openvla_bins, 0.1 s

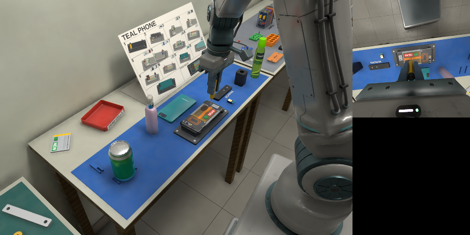R 111 -87 825, -3 77 64, -65 47 -60, 14. Base. Camera 1359, 0 -75 -67

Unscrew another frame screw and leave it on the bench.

124 135 124 128 149 144 0 128 128 128
